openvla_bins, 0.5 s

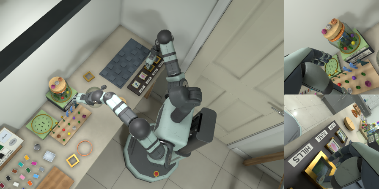R 57 -210 1718, -13 39 91, -55 73 -39, 25, tips 13 14 105, 13 65 106, 5 37 62, -8 34 56. L -328 40 1314, -14 39 91, 95 31 1, 81, tips 13 10 103, 18 -89 104, 3 -89 105, -11 -90 102. Base. Camera 1526, 14 -39 -91

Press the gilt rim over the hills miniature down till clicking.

126 134 139 128 128 128 79 128 128 128 128 128 128 128 128 128 128 128 128 128 129 128 128 128 128 255 128 128 128 128 128 128 128 128 128 128 128 128 128 128 128
